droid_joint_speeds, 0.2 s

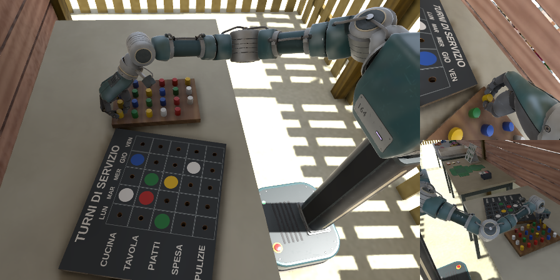R joints 54 36 -37 62 57 -63 -10, 711 -273 48, 0 0 -100, 95 32 0, 13, tips 15 34 124, 24 61 125, 6 62 125, -10 41 58, -21 40 52. Torso joints 658. Base. Camera 574 315 715, -16 -55 -82, -98 18 7

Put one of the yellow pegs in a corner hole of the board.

[0.12, 0.05, -0.02, 0.10, 0.03, -0.16, 0.08, 1.00, 0.000, 0.000, 0.000, 0.000, 0.000, 0.000, 0.000, 0.000, 0.000, 0.003, 0.002, -0.007, 0.000, 0.000, 0.000, -0.002, 0.000, 0.000, 0.00]
